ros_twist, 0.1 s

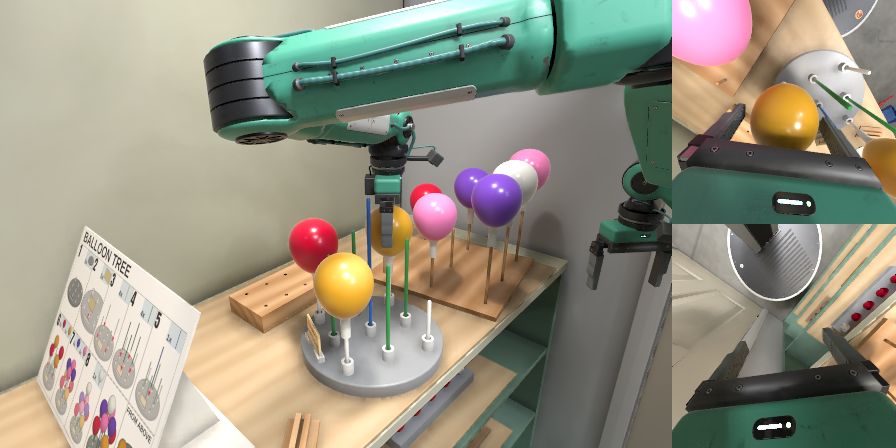R 202 -99 122, 0 0 -100, 50 87 0, 110. L 500 243 216, -1 1 -100, -78 62 1, 110. Base. Camera -136 722 569, 80 -45 -39, -51 -86 -5

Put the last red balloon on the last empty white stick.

right_twist: {linear: {x: 0.000, y: 0.000, z: 0.000}, angular: {x: 0.00, y: 0.00, z: 0.00}}
right_gripper: {position: 0.110}
left_twist: {linear: {x: -0.004, y: 0.000, z: 0.029}, angular: {x: 0.00, y: 0.00, z: 0.00}}
left_gripper: {position: 0.110}
cmd_vel: {linear: {x: 0.000, y: 0.000}, angular: {z: 0.00}}
